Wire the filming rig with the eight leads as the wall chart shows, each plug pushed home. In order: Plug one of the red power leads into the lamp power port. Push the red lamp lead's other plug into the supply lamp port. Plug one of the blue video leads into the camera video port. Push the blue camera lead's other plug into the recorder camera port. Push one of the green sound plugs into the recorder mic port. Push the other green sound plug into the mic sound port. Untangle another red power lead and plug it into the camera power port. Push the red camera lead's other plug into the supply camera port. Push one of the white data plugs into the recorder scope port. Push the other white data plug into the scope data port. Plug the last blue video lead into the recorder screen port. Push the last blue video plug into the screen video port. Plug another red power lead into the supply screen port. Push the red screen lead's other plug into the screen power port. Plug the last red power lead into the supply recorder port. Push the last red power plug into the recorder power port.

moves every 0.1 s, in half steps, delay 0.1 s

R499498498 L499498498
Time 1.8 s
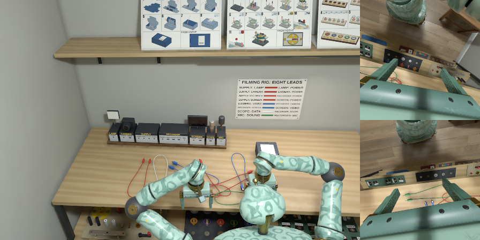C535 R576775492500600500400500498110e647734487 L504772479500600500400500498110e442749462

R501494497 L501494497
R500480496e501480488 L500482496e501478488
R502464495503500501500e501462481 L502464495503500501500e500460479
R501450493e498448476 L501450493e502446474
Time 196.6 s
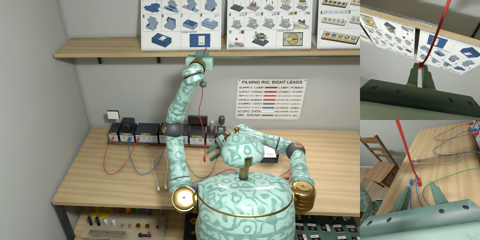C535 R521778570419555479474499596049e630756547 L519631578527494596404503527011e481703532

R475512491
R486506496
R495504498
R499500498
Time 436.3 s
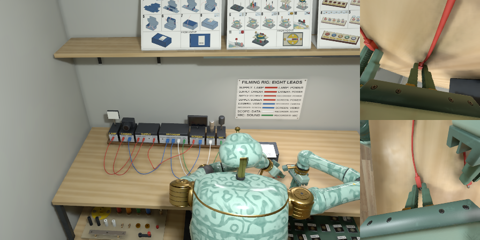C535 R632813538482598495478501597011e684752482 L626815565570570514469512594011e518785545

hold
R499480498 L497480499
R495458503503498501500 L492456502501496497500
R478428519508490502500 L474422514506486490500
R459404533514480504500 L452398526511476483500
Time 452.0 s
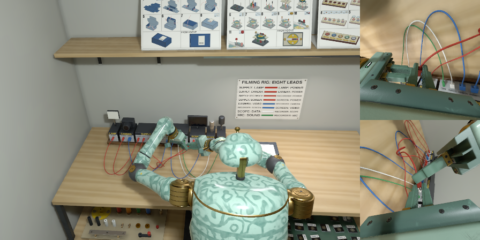C535 R496779596419535548472406522011e606769539 L493783592546588509426532559011e433769533

hold
R502498499
hold
R509494495
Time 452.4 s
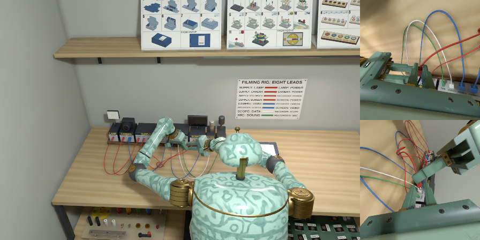C535 R496779596419535548472406522021e606769539 L492784592546588510426532559011e433769533

R524490485
R549482469498500496500 L494498506501498502500
R579474453494500489500 L481502519503492505500
R590482452492498477500 L456508544507480510500
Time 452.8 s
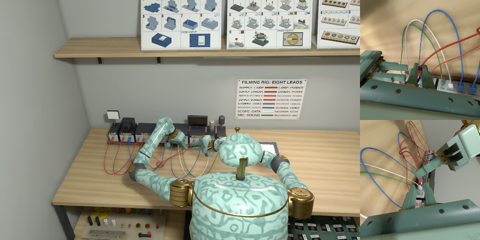C535 R503776592420537548471407523021e612769539 L491784593545589511425531558011e433769533

R580502464490496460500e559426505 L424516575510466515500
R565520474490496448500e529412507 L398518593513456520500
R559524480495494444500 L389512598515452524500
R560522481500490441500 L389508594516450525500
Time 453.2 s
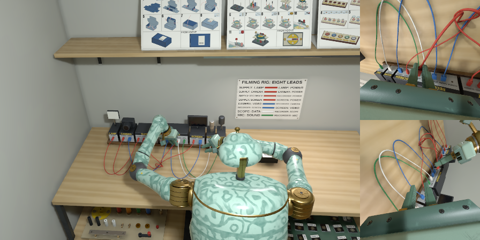C535 R519778585434561544445421526021e625757540 L474787609530592526410518539011e434769534

R563522482507488437500 L392512590517452527500
R553520485509488445500 L416534577514464522500
R537512489509490461500 L456568553508480511500
R524506494506494477500 L489576531
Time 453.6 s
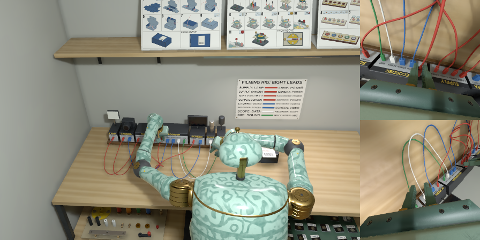C535 R531782582458580544417447517021e624743540 L455793626506592540401501512011e438769539

R512502496502496487500 L500556516
R503500496502498495500 L501530506
L501510502501500502500
hold
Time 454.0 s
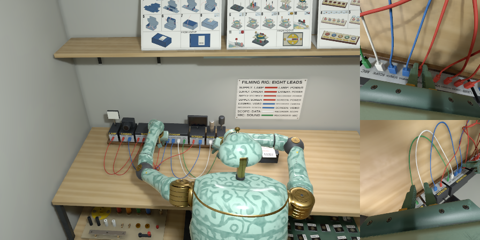C535 R533783581464582545413453514021e624741539 L454803630504591541401500511011e441774539

hold
hold
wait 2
L498500501496500500500
L497500504491500500500
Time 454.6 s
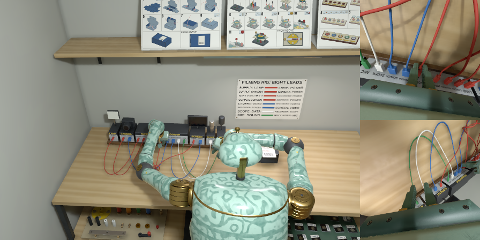C535 R533783581464582545413454514021e624740539 L454803630504591540401499511011e441774539

L498500510491500500500
L501500515494500501500
L501500515496500502500
L501498511
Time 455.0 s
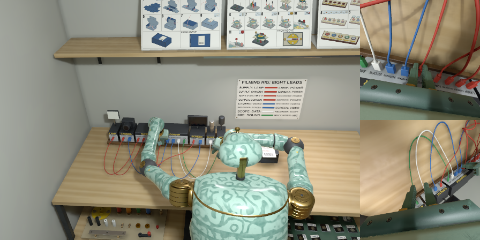C535 R533783581464582545413454514021e624740539 L454804632504594535401500511011e445771543

hold
L502498504
hold
hold
L501498506
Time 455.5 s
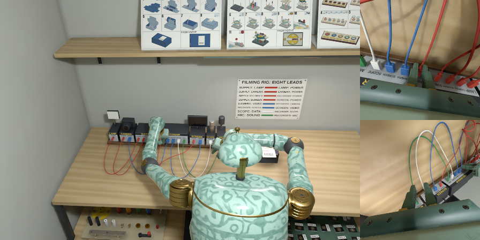C535 R533783581464582545413454514021e624740539 L454804633503594534401500511011e447770545

L503498510
L502498512
L502498512
L502498512
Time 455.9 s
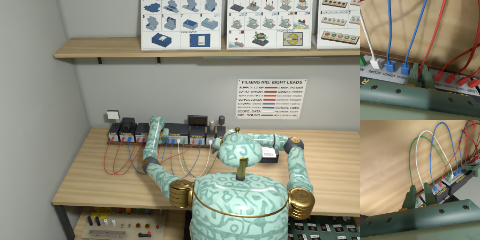C535 R533783581464582545413453514021e624740539 L454804634503594533401500511011e449770546

hold
hold
hold
L502498508
hold
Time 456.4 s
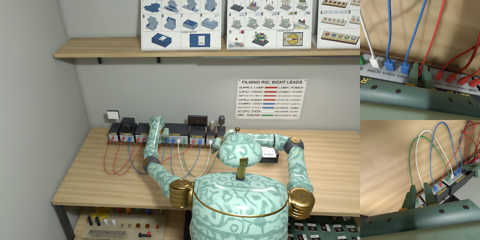C535 R533783581464582545413454514021e624741539 L454804635503594534401500511011e449769547

hold
hold
L500500500502500499500
L501500497
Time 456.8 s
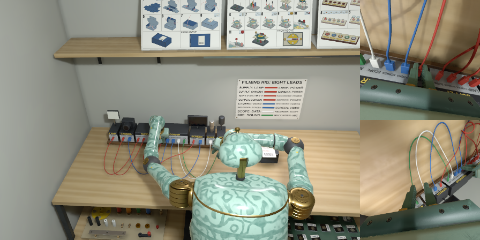C535 R533783581464582545413454514021e624741539 L454804635503594533401500511011e450769547

L501498497
hold
hold
L501498497
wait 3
L502498499
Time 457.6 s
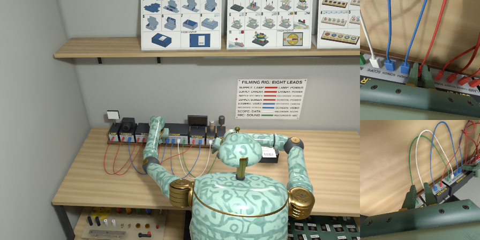C535 R533783581464582545413454514021e624741539 L454804635504594534401500511011e449770546

hold
L500498500
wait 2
L500498500503500501510
L500498500503500501507
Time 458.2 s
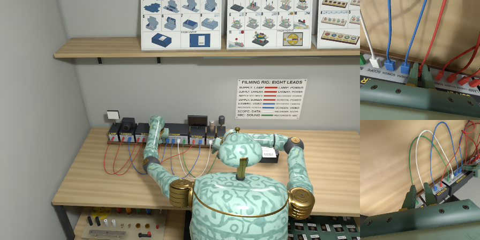C535 R533783581464582545413454514021e624741539 L454804635504594534401500511011e449770546

hold
L500498500500500500500
hold
hold
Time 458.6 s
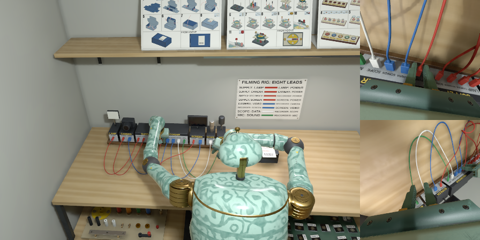C535 R533783581464582545413454514021e624740539 L454804635503594535401500511018e449770546

L501496497
L501486493
L498472488
L497444477
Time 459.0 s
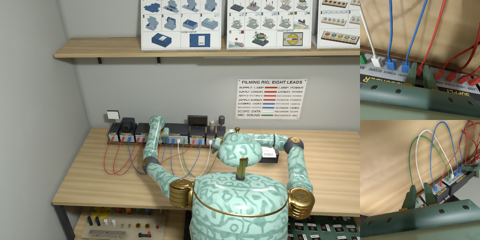C535 R533783581464582545413454514021e624741539 L455802634503594535401500511018e449770546

L495424464
L495418448
L493422436
L492428430
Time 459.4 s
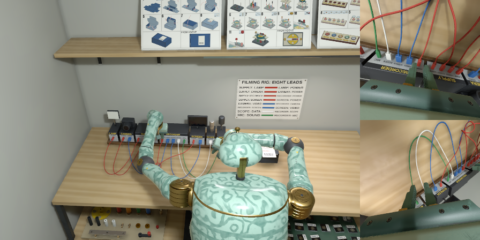C535 R533783581464582545413453514021e624741539 L454787626503593535401499511018e443766543

L492432430
L492440434497500499500
L494448442
L496462459
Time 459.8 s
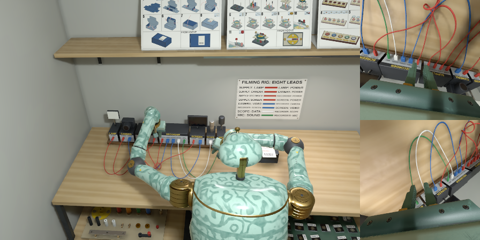C535 R533783581464582545413453514021e624741539 L452774612503593535401499511018e433761535

L497478474
L498490488
L499496494
hold
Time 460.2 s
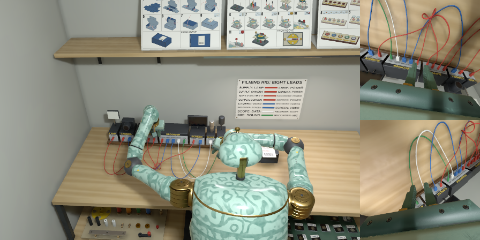C535 R533783581464582545413454514021e624741539 L451770608503594535401499511018e429758532

hold
hold
hold
hold
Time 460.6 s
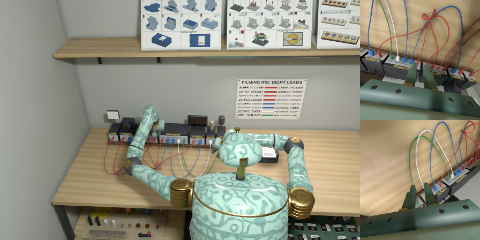C535 R533783581464582545413454514021e624741539 L451770608503594535401500511018e429758532

hold
hold
hold
hold
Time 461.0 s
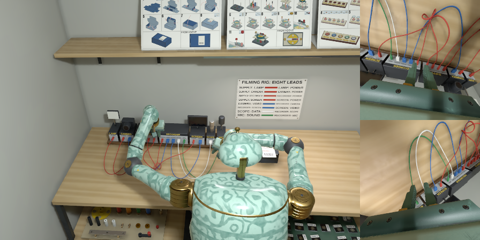C535 R533783581464582545413454514021e624740539 L451770608503594535401500511018e429758532

done
